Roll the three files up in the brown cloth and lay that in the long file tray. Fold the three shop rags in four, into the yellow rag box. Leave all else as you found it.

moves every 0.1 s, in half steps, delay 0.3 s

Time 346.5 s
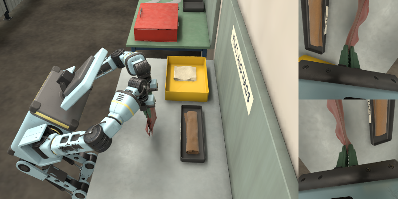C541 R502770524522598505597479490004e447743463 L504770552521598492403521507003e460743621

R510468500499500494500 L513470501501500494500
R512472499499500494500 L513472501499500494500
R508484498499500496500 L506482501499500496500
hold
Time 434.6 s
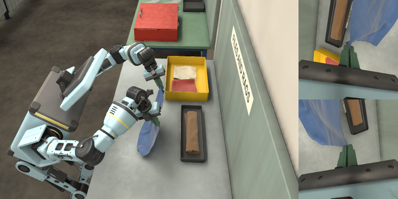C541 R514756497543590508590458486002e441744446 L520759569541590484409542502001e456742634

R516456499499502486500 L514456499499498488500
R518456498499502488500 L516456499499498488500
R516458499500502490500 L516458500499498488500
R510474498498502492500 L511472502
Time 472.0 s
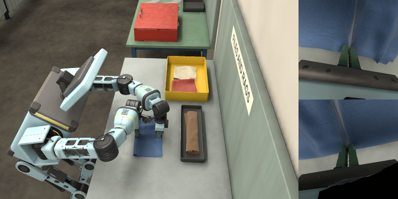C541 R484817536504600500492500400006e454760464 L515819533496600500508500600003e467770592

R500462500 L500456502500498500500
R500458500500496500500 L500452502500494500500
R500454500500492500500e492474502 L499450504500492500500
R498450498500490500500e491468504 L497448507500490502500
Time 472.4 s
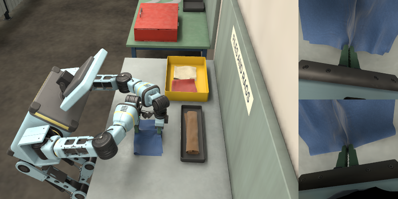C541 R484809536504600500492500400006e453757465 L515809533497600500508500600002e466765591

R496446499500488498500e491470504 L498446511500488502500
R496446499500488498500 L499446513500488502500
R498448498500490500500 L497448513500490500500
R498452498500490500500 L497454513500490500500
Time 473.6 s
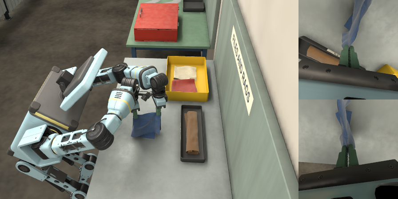C541 R484780534509600499531496405006e449744467 L513780540499600495468504595002e463750596

R513474493497468495500 L496474511495466495500e494480528
R512474491497468495500e493488497 L494472511495466497500
R514474489495468495500e493488497 L494474511495468497500
R516476488495468495500e496492499 L494476511495468495500
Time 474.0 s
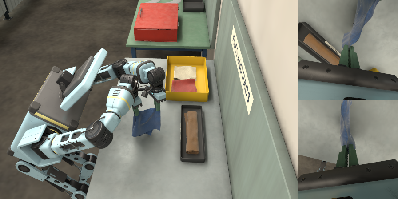C541 R486774533513599498553491416006e448743467 L512774543504600491446509583002e462747602

R518478490495468495500e498498498 L494478511495466495500
R520478489495468495500e498498498 L492480512495466497500
R520480489495468495500e497498497 L492480512495468497500
R522482487495468495500e497498495 L493482514495468497500
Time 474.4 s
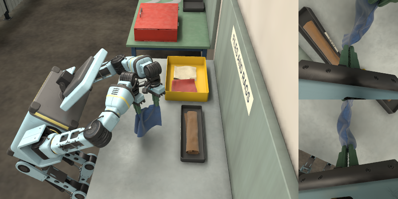C541 R489769530517598498572486432006e447741467 L511769545510599489427515567002e461743607

R522484487495468497500e497498495 L493484514495466495500
R524486487497468495500e499500494 L493486514495466495500
R524488487497468495500e501502496 L491488514495468497500
R525490484495468495500e498502492 L491490514495468497500
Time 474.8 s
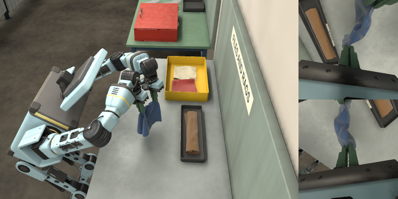C541 R494765528521598500586481452006e446740466 L509765548516598489413519545002e459741613

R528492486495468495500 L490492512495466495500
R528494486495466495500 L491494514495466495500
R526498486495470497500 L491496514495470497500
R516500490497482497500 L494498510498482498500
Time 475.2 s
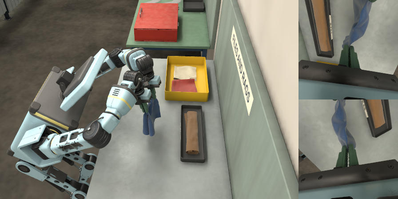C541 R500762524525597502594476475006e446741465 L507762551522597489405524521002e458738618

L498500502500494500500
hold
hold
hold
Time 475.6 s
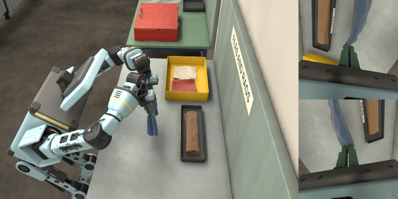C541 R503762522527596504596474490006e447742464 L506762553525596491404526507002e457738621

hold
hold
hold
hold
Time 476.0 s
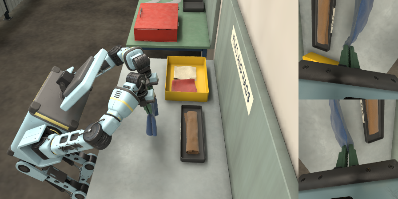C541 R503762522527596504596474490006e447742464 L506762553525596491404526507002e457738621

hold
hold
hold
hold
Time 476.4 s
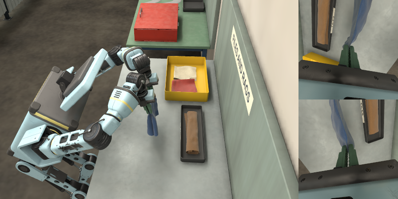C541 R503762522527596504596474490006e447742464 L506762553525596491404526507002e457738621

hold
hold
hold
hold
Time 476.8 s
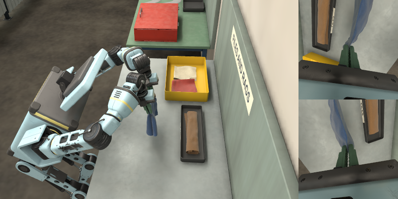C541 R503762522527596504596474490006e447742464 L506762553525596491404526507002e457738621

hold
R499492496494500501500 L498510492486500501500
R500486492486500501500 L497520486472500502500
R499484494482500500500 L499524484466500503500
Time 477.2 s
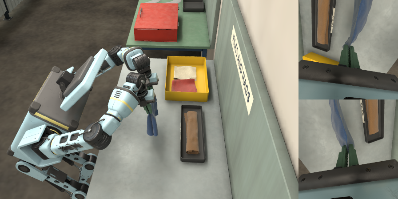C541 R503762522527596504596474490006e447742464 L506762553525596491404526507002e457738621

R498484492482500500500 L498522482464500504500
R498484490484500500500 L497520478464500504500e504538544
R498486490484500500500 L495520477466500505500e502536538
R498488490482500500500 L494518475466500505500e503540534
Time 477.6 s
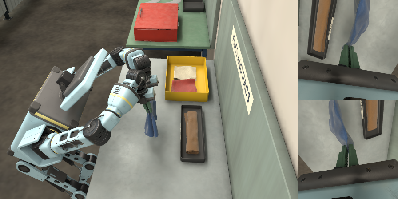C541 R503759521526596492596473493006e446738469 L506767550523592468403524501002e459746630

R498486492482500500500 L496516474466500503500e503546534
R498488490484500501500 L496514474466502505500e504546528
R496490491486498501500 L496512472466504505500e505546521
R498490490485498499500 L495512468466504505500e504548520
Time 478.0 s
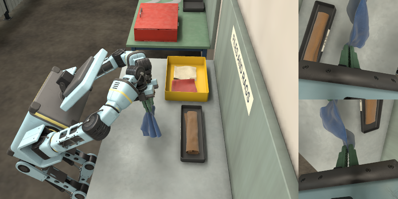C541 R503756519526594480596473496006e445735474 L505771544520582446402520495002e460754637

R498488492485500499500 L495510466469504507500e505548513
R496490493485500499500e489482515 L494510464469506507500e506546507
R498492490485500499500e487482513 L494510462466504505500e505548505
R498490490485500499500e487482513 L493508461466504505500e506550501
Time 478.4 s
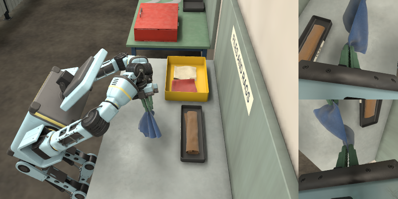C541 R502753517526592470596473500006e444733477 L503773537514567427401514494002e461764641

R496490493485500499500e487482513 L493506461469504507500
R496492493485498499500e488484513 L492506457467506507500
R496494491485498499500e490486510 L493504459468504505500
R499496494492500500500 L497502476482502502500
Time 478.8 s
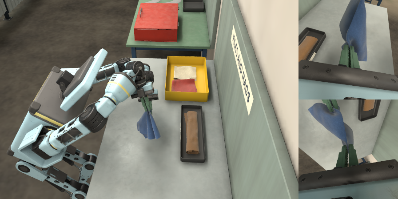C541 R501751515527588460596472503006e441729480 L502775529508547412400508495002e462775641

L498500492
hold
hold
hold
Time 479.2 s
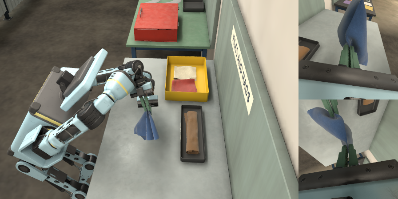C541 R501750513527585454596472506005e439727482 L501775523505534406400505497002e463782639

hold
hold
hold
hold
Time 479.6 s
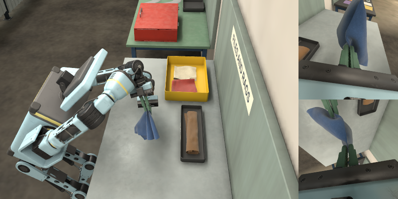C541 R501750514527585454596473506005e439727482 L501775523505534406400505497002e463782639

hold
hold
hold
hold
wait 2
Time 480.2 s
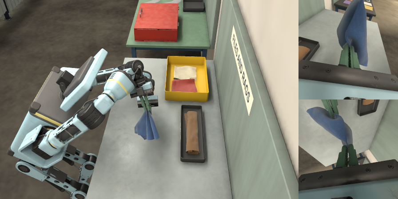C541 R501750514527585454596473506005e439727482 L501775523505534406400505497002e463782639

L498500500498500500512
L496500499498500500527
hold
L498502498500500500520
L495502497
hold
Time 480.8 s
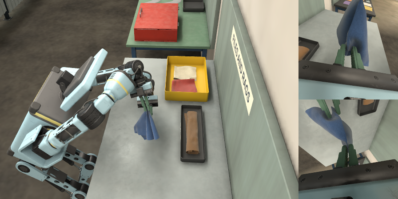C541 R501750514527585454596473506005e439727482 L500775523505533406400505497029e463782639

hold
hold
hold
hold
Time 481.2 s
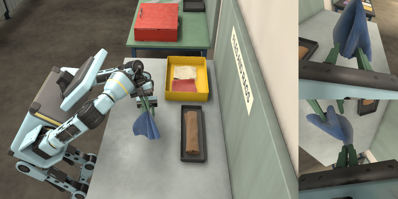C541 R501750514527585454596473506006e439727482 L500776523505533406400505496043e463782639

L498498500
hold
hold
hold
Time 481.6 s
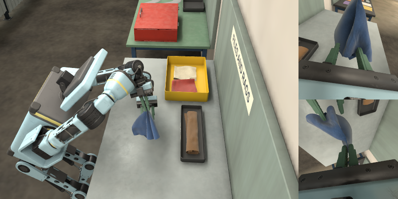C541 R501750514527585454596473506006e439727482 L500775523505533406400505497043e463782639

hold
hold
hold
hold
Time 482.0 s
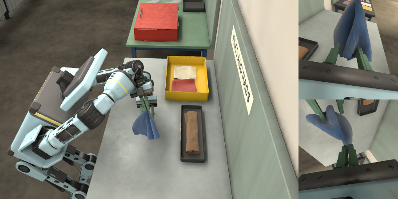C541 R501750514527585454596473506006e439727482 L499775523505533406400505497043e463782640

hold
hold
hold
hold
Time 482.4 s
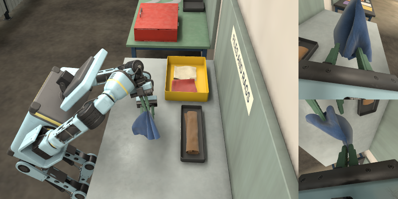C541 R501750514527585454596473506006e439727482 L499775523505533406400505497043e463782640

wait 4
R496498493509510494500 L500496516504504501503
R495498487520520487500 L500492535507506503506
R494496483523524485500 L499490541507508503500
R496496482523524485500 L498490539507508503503
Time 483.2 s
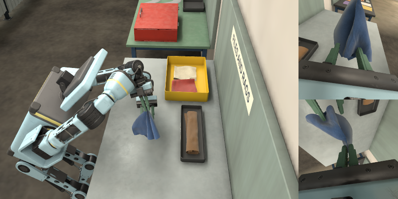C541 R501750513527585456596471502006e439727480 L499775524503534406400504498045e463782640

R497496484523522485500 L500492537507508503500
R495496487523522485500 L499492533507508503503e496486509
R497496488523524485500 L498494527507508505500
R498496490523524485500 L498494521507508503503
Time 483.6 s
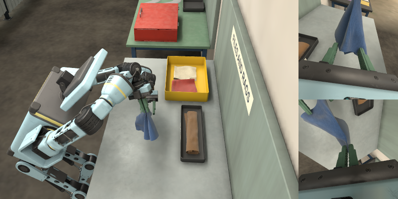C541 R500750509531589466590461479005e438727471 L499773533497539408400502504052e461781643

R496498491522526489500e490498474 L500496516506504501500
R496498491519528494500e490496482 L499494513
R496498493520528496500 L498494511502500502500
R496498493520528496500 L500494510502500500504
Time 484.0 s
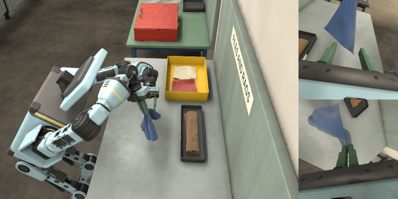C541 R499749507535590475579458456005e436727463 L499772538492544410400500509058e461779644

R496498491520528498500 L500496510504500499500
R496498493520528498500 L500496508
R496498493520530496500 L500496508502500500500
R496498493520530496500 L500496508502500500504
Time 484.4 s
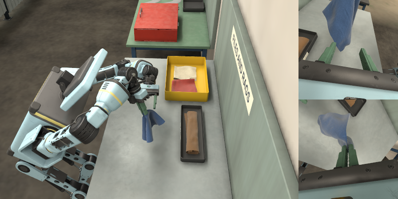C541 R498748505533593482566464434005e435727460 L499770540492546411400500509062e460778645

R496498493520528496500 L500496508
R496498493520528496500 L499496506502500502500
R497498495520528496500e490498482 L499496506504500501500
R497498495520530496500 L499496506504500499505
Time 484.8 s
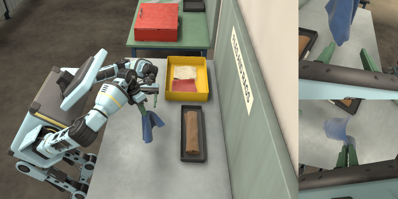C541 R497748504532594489548473416005e435728456 L499770542492547412400500509066e460777646

R497498495520530496500 L499496506
R497498497520528496500 L499498506502500500500
R499498496520528496500 L499498506
R499500496520528496500 L499498504502500500504
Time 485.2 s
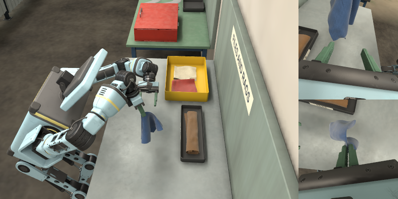C541 R496747502533594495526486405005e433728452 L499769544493549413400500509071e460776646

R499500496520528496500 L499498504502500500500
R497498497520528496500 L500498502504500499500
R498498498520528496500e502516481 L500498502
R500498500521530495500 L498500502502500502504
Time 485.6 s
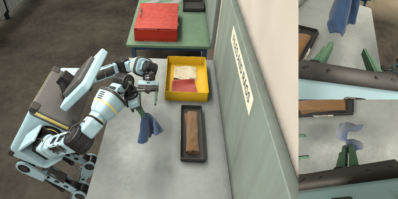C541 R496747502536593502504500400005e431729448 L499768545493550414400500509075e459775647

R502500500522530497500e505516485 L498500502502500502500
R500498500518526496500 L500500500502500500500
R500500502510516498500 L500500500
hold
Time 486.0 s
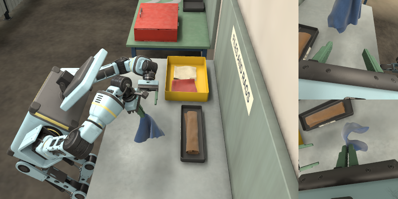C541 R496747501540591508482516403005e432733444 L499768545493552415400500509079e459774646

R500500500
hold
hold
hold
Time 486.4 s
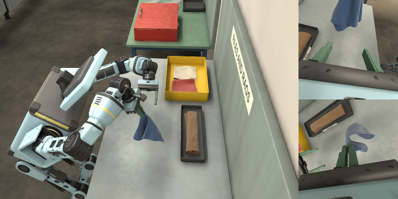C541 R496747502541591509476520405005e432733443 L499768545493553415400500509079e459774646

hold
R500500500509512504500 L500500500502500500500
R498500498518526508500 L500498498502500500503
R498502498521530510500
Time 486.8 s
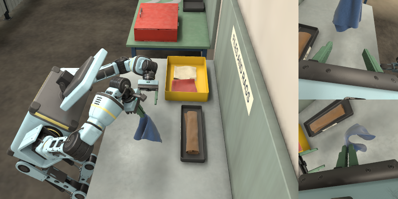C541 R496747501541591509476520405005e431733443 L499768545493552415400500509079e459774646

R498502498521528510500
R498500498521528510500 L500498500
R498500498521530510500
R498500500521530510500 L500496498502500500500
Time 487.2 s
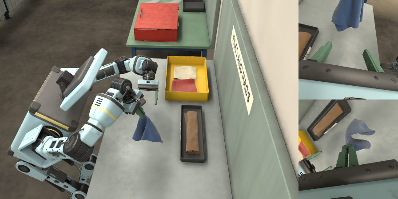C541 R495747501537592514455531416005e432734442 L498768545493553416400500509082e460773646

R498500500521528512500 L500498498502500500503
R500500498521528510500 L500498498
R500500498521528510500
R498500500521528510500 L500496500
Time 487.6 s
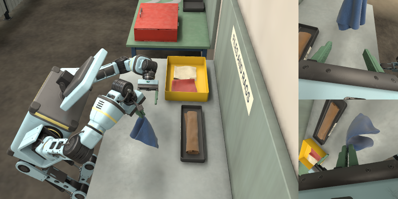C541 R495747501534592521435538434005e432735440 L498767545493554416400500509085e460772646

R498500500521530510500
R498500500519528510500e507518492 L500498498502500500500
R500500498521528510500 L500498498
R500502498521530512500
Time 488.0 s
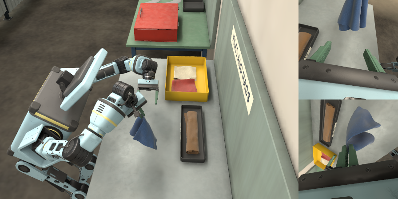C541 R495747501532591528420542457005e431737438 L498767545493554416400500509085e460772645

R498500500521530512500 L500498498500500502503
R500498500521528510495
R500498498521528510500 L500498500502500500500
R500500498521530510500 L500498500
